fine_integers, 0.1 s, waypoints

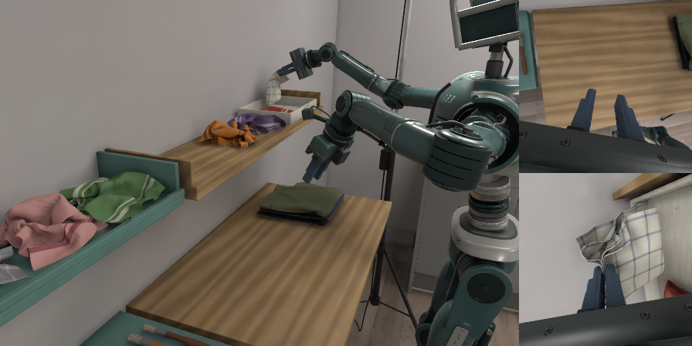R 751 -388 1311, 91 -3 -41, -41 2 -91, 4. L 400 288 1151, 44 -16 -88, -34 -94 0, 28. Base. Camera 121 1249 1509, 38 -86 -33, -91 -40 1
75116,-38773,131064,-14872,15537,-9921,410,39967,28837,115099,29255,-5136,7339,2800,0,0,0

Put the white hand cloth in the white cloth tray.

76381,-38824,128585,-15039,15325,-9717,0,39958,28830,115061,29345,-5025,7137,2800,10,-3,0
